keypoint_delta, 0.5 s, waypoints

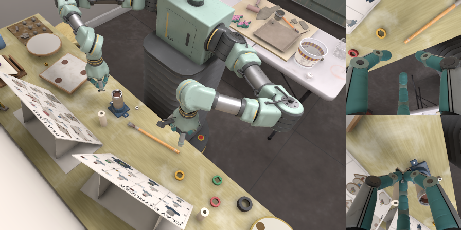R -233 866 713, 0 100 -1, 98 0 -17, 3, tips 0 -11 146, 8 4 146, -8 5 147. L 113 794 450, 0 100 0, -79 0 62, 52, tips 0 34 147, 29 -17 147, -30 -17 147. Base. Camera 989, 8 83 56, 99 -10 0

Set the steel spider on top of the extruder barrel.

R567453469504499504494499499t500505498i494497497m506497497 L500500499504501498497501504t500499500i500500500m500500500 B500500500
